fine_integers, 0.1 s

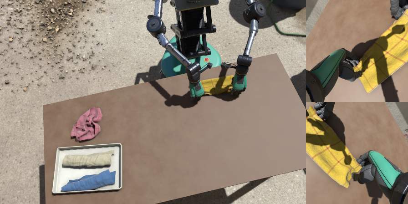R 644 -146 821, -30 -10 -95, 90 29 -32, 22, tips 15 28 124, 21 65 125, 4 65 125, -13 66 121, -27 67 109. L 648 78 821, -32 7 -94, -92 20 33, 23, tips 15 -28 125, 21 -66 125, 4 -65 125, -13 -66 121, -28 -66 109. Base. Camera 1280 -412 2154, -42 0 -91, 16 98 -7
64388,-14570,82130,-17234,-23689,3932,2207,1495,2808,12402,2093,6493,12529,372,6536,12503,-1298,6556,12142,-2741,6724,10893,64848,7771,82127,18268,-22610,-3846,2277,1482,-2777,12462,2088,-6560,12512,438,-6549,12529,-1293,-6558,12141,-2774,-6588,10905,0,0,0

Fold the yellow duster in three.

64417,-14550,82081,-17257,-23717,3900,2333,1502,2839,12437,2076,6783,12525,377,6529,12533,-1296,6586,12196,-2780,6796,10947,64934,7751,82085,18290,-22639,-3810,2335,1486,-2803,12487,2087,-6668,12544,401,-6523,12557,-1291,-6548,12167,-2784,-6838,10883,-5,-10,-1
